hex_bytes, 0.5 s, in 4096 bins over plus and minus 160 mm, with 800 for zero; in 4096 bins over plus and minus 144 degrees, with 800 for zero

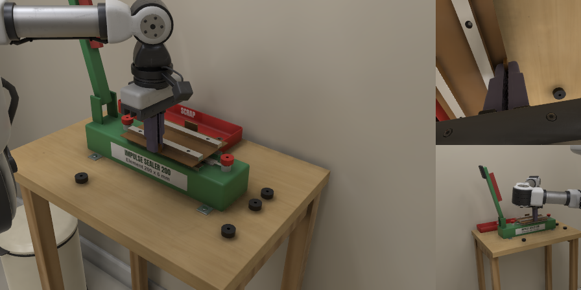R -97 393 689, 0 100 0, -58 0 -82, 3. Base. Camera 487, 2 49 87, 100 -5 0

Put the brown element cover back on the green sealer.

801801882800800800FFF800800800
